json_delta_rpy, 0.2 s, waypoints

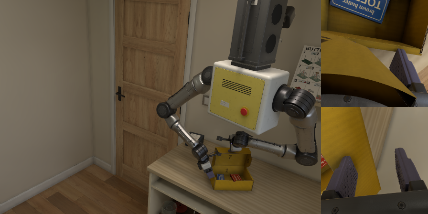R 165 126 263, 48 60 -65, 40 51 76, 56. L 56 171 81, 37 -29 -88, -62 -79 0, 52. Base. Camera -1137 -660 1076, 62 69 -38, 76 -65 6

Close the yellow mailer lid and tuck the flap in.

{"right": {"position": {"x": 4.7, "y": 5.6, "z": -13.8}, "rotation": {"roll": -15.2, "pitch": 11.8, "yaw": -1.6}}, "left": {"position": {"x": -1.0, "y": 0.9, "z": -9.3}, "rotation": {"roll": 1.3, "pitch": 1.1, "yaw": 0.1}}, "base": {"forward": -0.1, "left": 0.0, "turn_left": 0.0}}
